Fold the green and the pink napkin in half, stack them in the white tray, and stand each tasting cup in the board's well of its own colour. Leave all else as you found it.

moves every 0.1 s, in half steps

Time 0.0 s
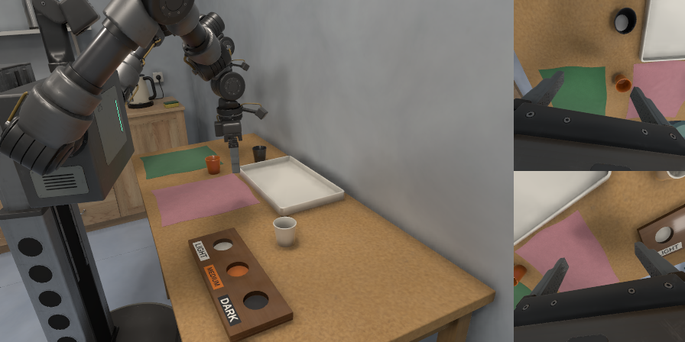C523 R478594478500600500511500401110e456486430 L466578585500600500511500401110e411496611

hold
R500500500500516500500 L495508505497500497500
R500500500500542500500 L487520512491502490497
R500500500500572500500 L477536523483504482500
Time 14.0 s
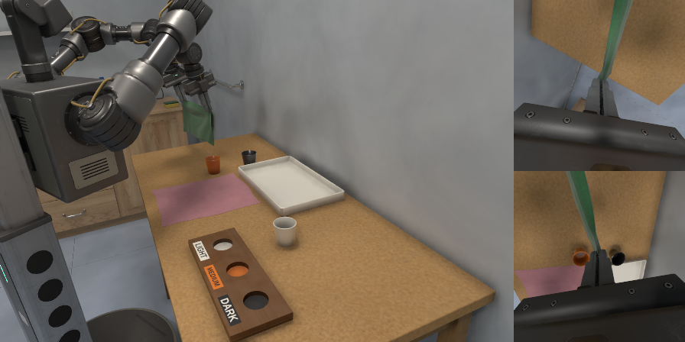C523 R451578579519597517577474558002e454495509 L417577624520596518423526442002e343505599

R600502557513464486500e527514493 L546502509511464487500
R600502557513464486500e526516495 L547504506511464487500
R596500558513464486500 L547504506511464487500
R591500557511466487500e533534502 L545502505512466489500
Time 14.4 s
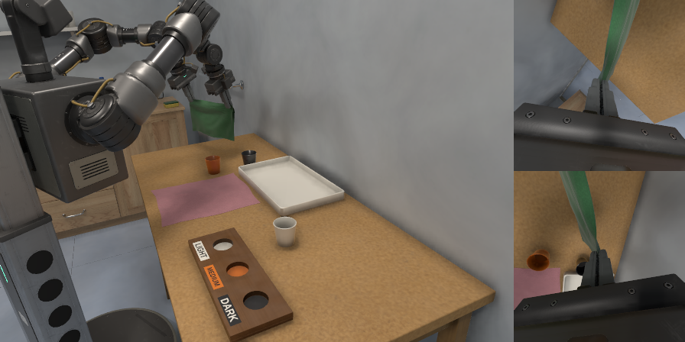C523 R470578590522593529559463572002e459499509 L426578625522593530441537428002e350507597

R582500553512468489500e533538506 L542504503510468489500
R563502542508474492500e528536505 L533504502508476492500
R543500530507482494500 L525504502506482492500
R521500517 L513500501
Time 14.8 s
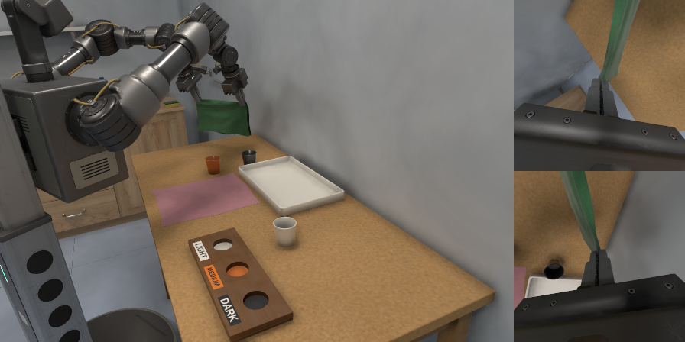C523 R481578598521590537545457578002e464505510 L432579626522590538455543422002e357509594

hold
hold
hold
hold
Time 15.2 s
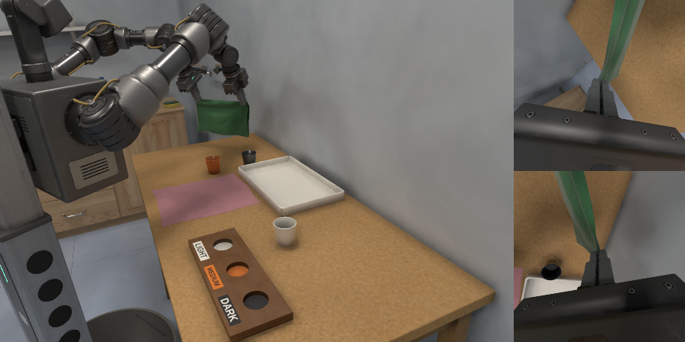C523 R481578598521590538545457578002e464506510 L432578626522590538456544422002e357509593

hold
hold
B500500494
B500500483
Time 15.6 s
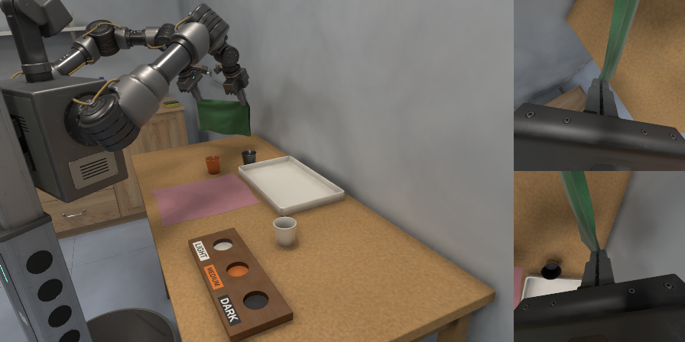C523 R482578597522590537546457578002e464506510 L434578625522590538455544422002e358509593

B500500469
R505500495 L505500495 B500500456
B500500445
R505500495 L505498495 B500500436
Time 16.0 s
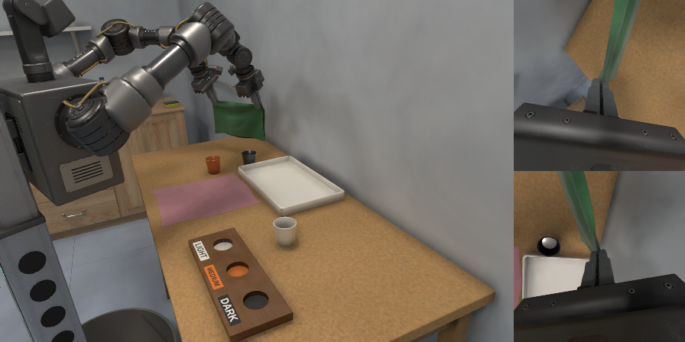C523 R499579578527590534556457571002e468506496 L455579612527590534445544429002e373509592

B500500430
B500500425
R499498498 B500500422
B500500421
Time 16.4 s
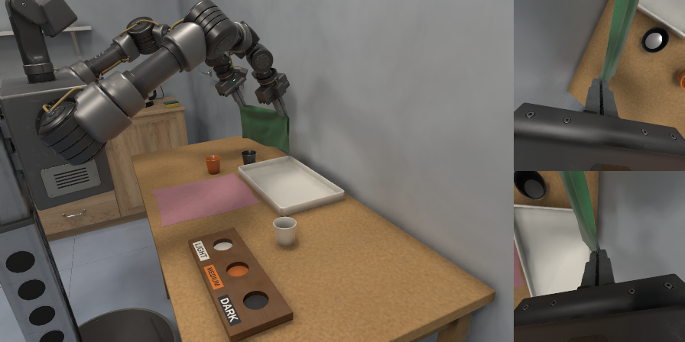C523 R519579542533590527570457557002e471506470 L484578586534590527430544443002e399509584

L499500498 B500500424
B500500429
R498498501499500498500 B500500436
L499498502 B500500447
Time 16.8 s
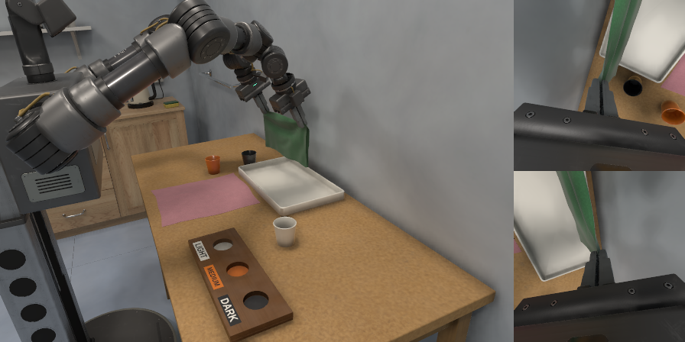C523 R531578507539590520580456542002e469505445 L504578556539590520420544458002e421509571

B500500456
R497500505 B500500469
L497500505 B500500482
hold
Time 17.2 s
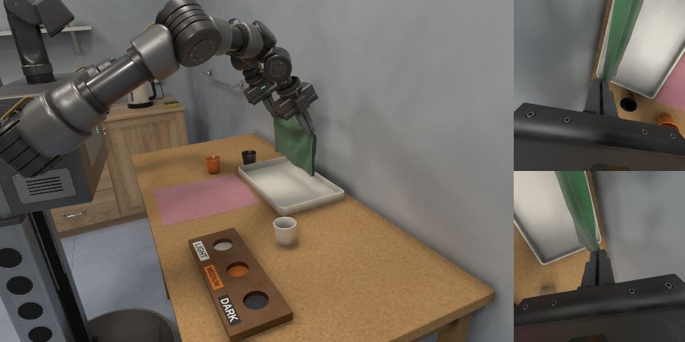C523 R533578493540590517583456535002e466505433 L511578544540590517417544465002e431509564

R499500504 L498500507
hold
hold
hold
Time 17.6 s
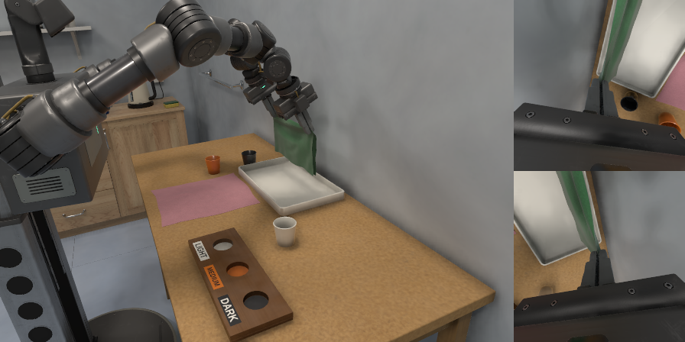C523 R533578494540590517583456535002e466505434 L510578545540590517417544464002e431509564

hold
hold
hold
hold
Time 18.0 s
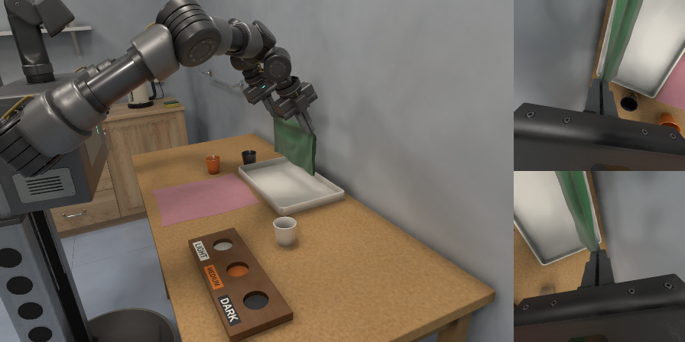C523 R533578494540590517583456535002e466506434 L510578545540590517417544464002e431509564

hold
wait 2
R502498501 L502500501
R515498509501500502500 L515500509501500502500
R529504517499498504500e507534542 L529502517499500504500
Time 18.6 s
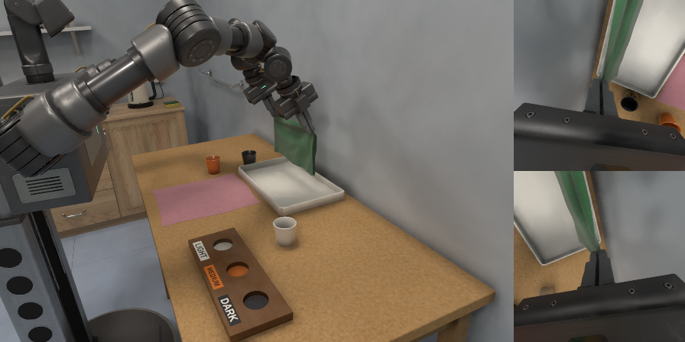C523 R534578494540590517583457535002e466506435 L511578546540590517417543465002e431509564

R548520527498498507500e508562577 L546518527498500507500
R556540531496500507500e503586597 L554538531498500507500
R542564526e505586575 L544566526499500504500
R520582513 L522582513
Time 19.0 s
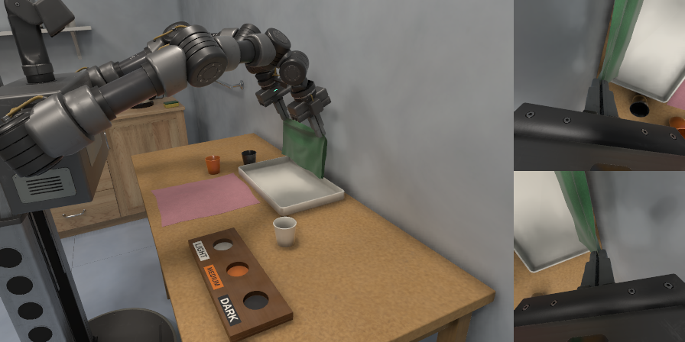C523 R542585499536592515585461537002e466520450 L520585551536592516415539464002e436517557

R499588498500500500500 L498588501500500500500
R485582489 L483582490500500500500
R467574484501500502500 L465574484499498502500
R451568480 L451568480
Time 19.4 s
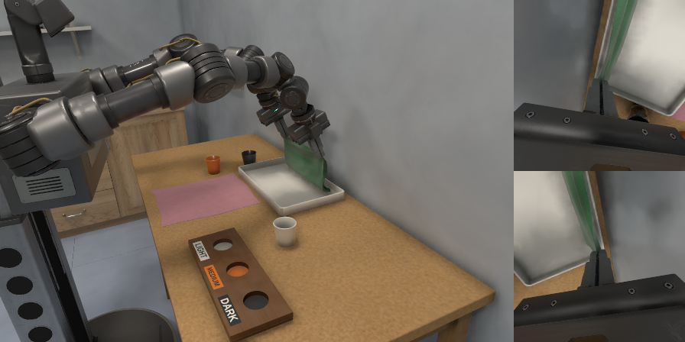C523 R540602498535592515585462537002e471527445 L518601550535592515415538463002e438525562

R442560476499500502500 L443562478499500502500
R440558474499500502500 L440558474
R440558474 L440558476499500502500e496518526
R440560476499500504500 L440560476499500504500
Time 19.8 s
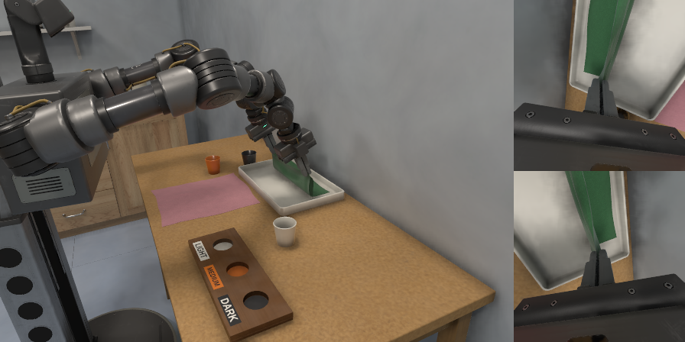C523 R529613493534593515585463537002e475529433 L507613545534593515415537463002e437529569

R442560476e510514466 L442562476
R444560477499500504500 L443560478499500504500
R449552478 L447552481
R454544481499500502500 L454544483499500502500
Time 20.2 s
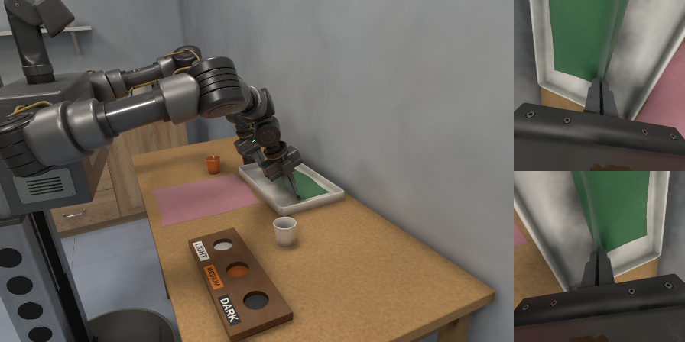C523 R518625489532594514586465537002e477533427 L496625541532594514414535463002e437535572

R463532485 L465532484
R472524489 L472522489
R486512493 L484510494
L493504498
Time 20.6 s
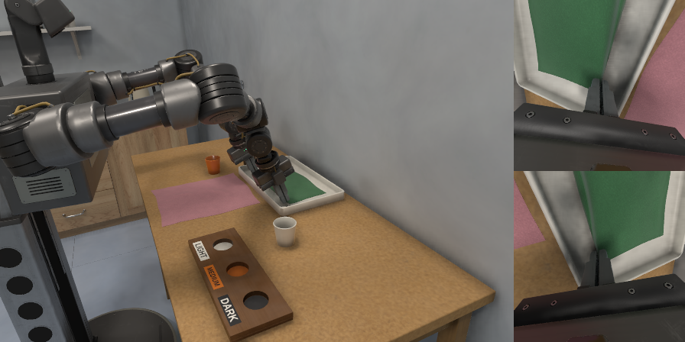C523 R513630487532594514586465537002e478535425 L490630538532594514414535463002e437538573

hold
hold
R500498500500500500518 L500500500500500500518
hold
hold
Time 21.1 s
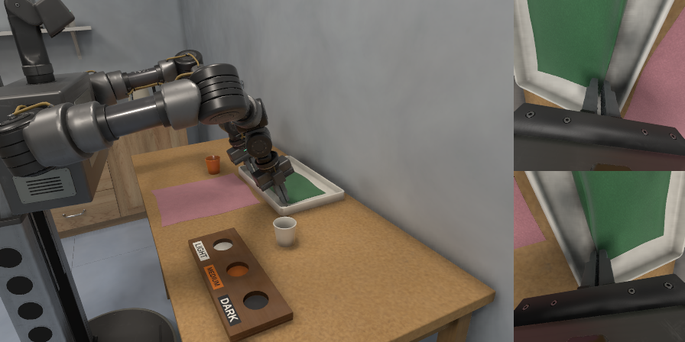C523 R513630487532594514586465537002e478535425 L490630538532594514414535463015e437538573

hold
hold
hold
hold
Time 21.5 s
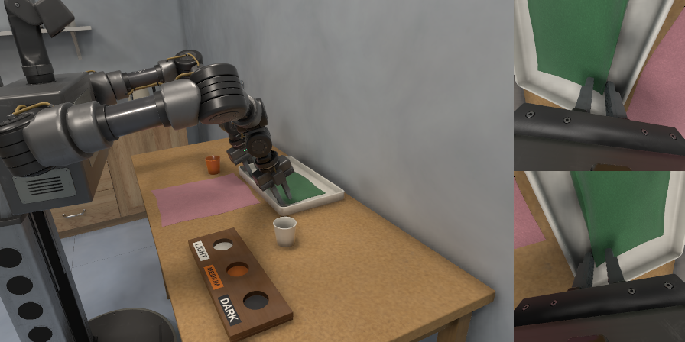C523 R513630487532594514586465537020e478535425 L490630538532594514414535463020e437538573

hold
R496492499 L498492499
R493478496 L493476496
R488454495500500500507 L488454495498500501507e492460502
R486432493499500502500 L484432494499500502500e488448503
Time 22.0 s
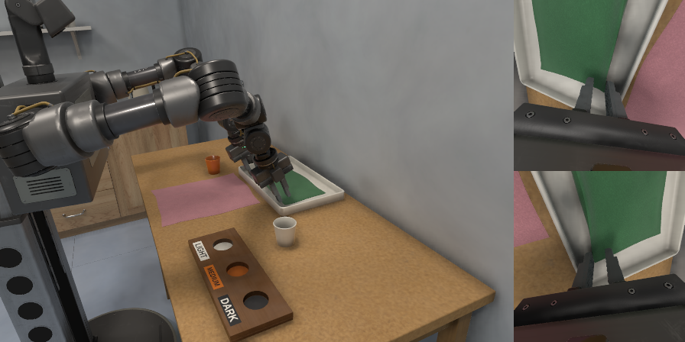C523 R512626486532594514586466537020e477532423 L489626538532594513414534463020e436534573

R476414496498500507523 L478418495498500507523e485440504
R463408493495500512500 L467410494497500511500e478426504
R438426493493500514507 L445426494495500514504e471424510
R411460492492502517500 L415458491494502516500e472446520
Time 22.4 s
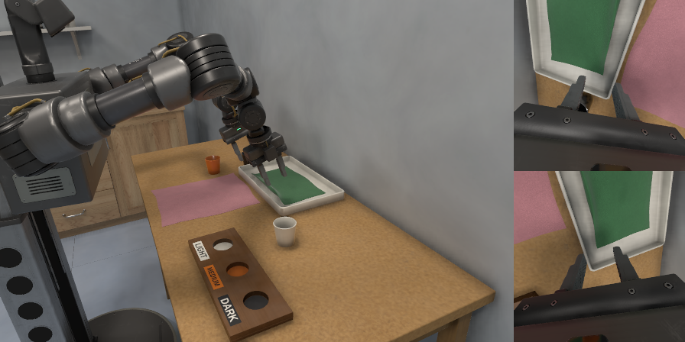C523 R505610485526596511588472538045e475520421 L483610536526596511412529462045e432521574

R390494492492502519500 L392490491492502519500e475476531
R382508492493502520500 L384508491491502521500e477482531
R381514494493502520500 L384514491491502521500e477478525
R380514492491502521500 L382514492493502520500e479482524
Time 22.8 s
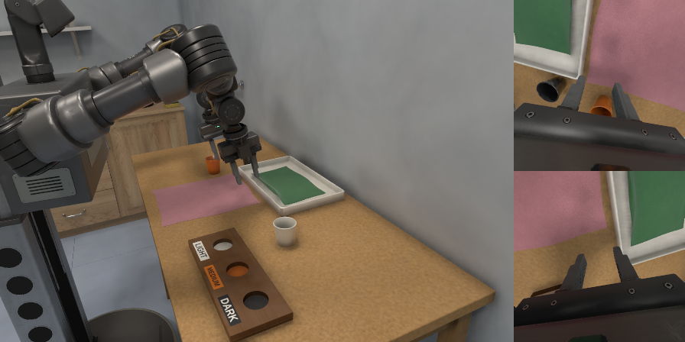C523 R483609483514599506591484538045e473517422 L462609534515599506409516462045e427516580

R382514492492500519500 L384512491493500520500e483494523
R392512491492500517500 L393512493492500519500
R412510494493502514500 L414510494493502514500
R433508495495502512500e498500515 L434510494495502512500
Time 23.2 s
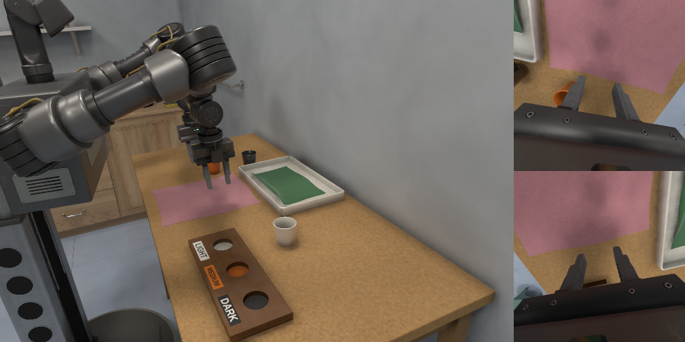C523 R463611481504600501593496538045e473518426 L442611533504600501407504462045e424515584

R456504497498500509500 L459506494
hold
R494500500
L500500500
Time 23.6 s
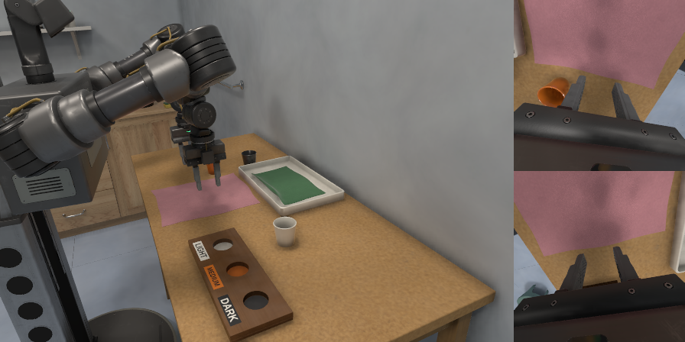C523 R457612480501600500593499538045e473518427 L437612532501600500407501463045e424516585

hold
R500504500 L498502501
R501516498 L498516501
R501532496 L498532501
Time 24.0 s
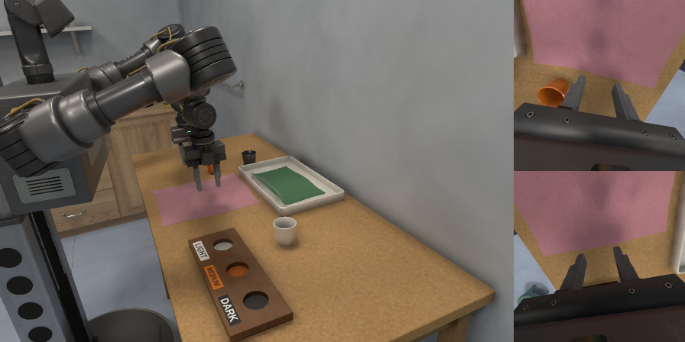C523 R457613480500600500593500538045e473519427 L436613532501600500407501463045e424516585

R501552496 L498554501
R501566498 L498568499
R499568498 L498568499500498500500
R499560498 L498560499e520544489
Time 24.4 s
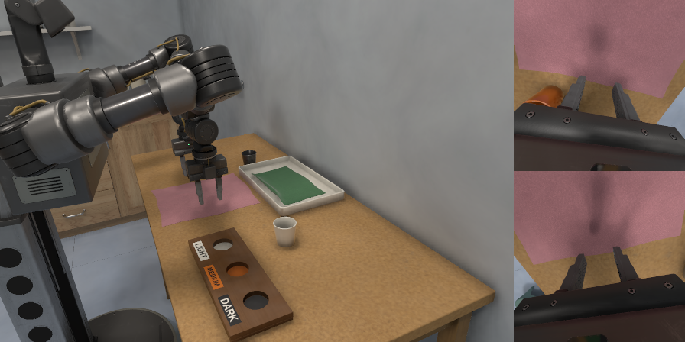C523 R457624480500600500593500538045e476528428 L436625532500600500407500462045e428526585

R499546498 L499544498e514530490
R499534498 L498534499e510526497
R500526500500498500500 L499524498
R500520500500498500496 L500520500500500500496
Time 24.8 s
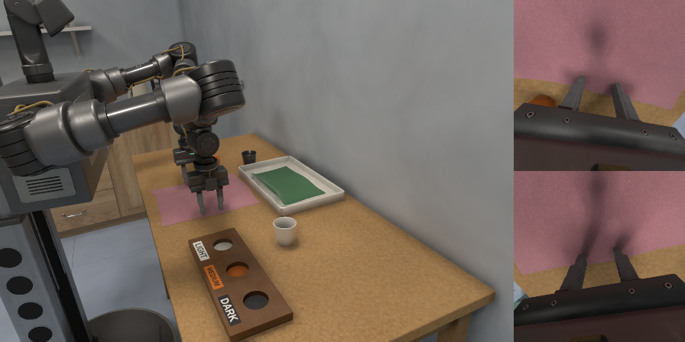C523 R457632479500600500592500538045e477534430 L436632532500600500408500462045e431532584

R500512500500500500500 L500512500
R500508500500502500490 L500508500500502500490
R500508500 L502508501500502500490
R502508501500502500490 L504508501500502500490
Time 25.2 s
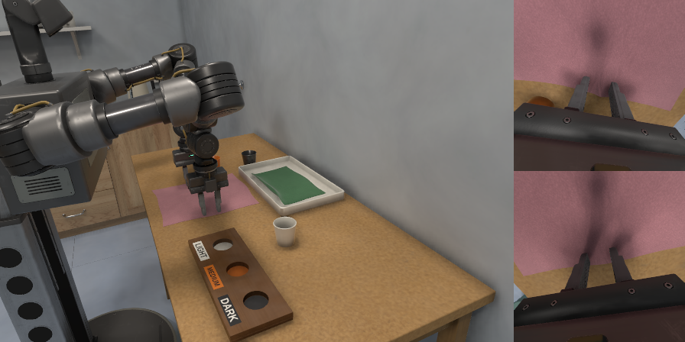C523 R457633479500600500593500538034e477534430 L435633531500600500407500463033e431533584

R502508501500502500490 L503508503500500500490
R502508499500500500490 L502508501500500500490
R502508499500498500490 L502506501500498500490
R502508499500498500491 L502506501500498500490
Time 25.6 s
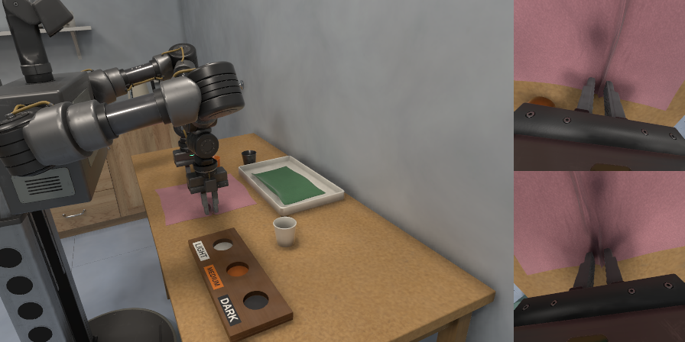C523 R457633479500600500593500538017e477534430 L436633531500600500407500462016e431533583

R504506499500500500491 L502506501500500500492
R504506499500502500495 L501504502500502500494
hold
R502506499
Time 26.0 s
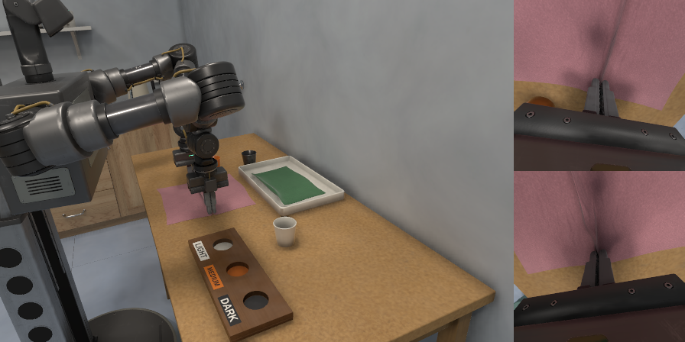C523 R457633479500600500593500538002e477534430 L435633531500600500407500463003e431533584

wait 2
R502490499 L503488503500498500500
R502470499500498500500e495470495 L503470503
R502444501e491450490 L502444501
R502424501e488438485 L502424499
